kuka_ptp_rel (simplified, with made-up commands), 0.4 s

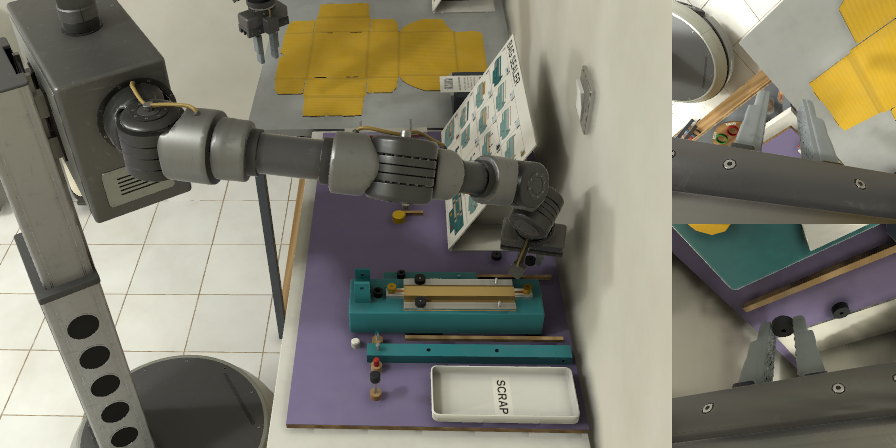R joints 88 42 -126 52 -33 31 -108, 677 -463 871, 29 30 -91, -72 70 0, 19. L joints -60 143 39 107 -54 14 71, 511 341 984, 0 0 -100, 99 11 0, 28. Torso joints 771. Base. Camera -154 -1331 1973, 33 68 -65, 88 -48 -6

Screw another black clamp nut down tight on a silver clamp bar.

R: PTP_REL {A1 10.61, A2 12.79, A3 0.14, A4 12.02, A5 -13.15, A6 1.98, A7 -19.76}
R: GRIP(0.2)
L: PTP_REL {A1 -0.15, A2 -0.02, A3 -0.07, A4 -0.35, A5 0.08, A6 0.14, A7 -0.30}
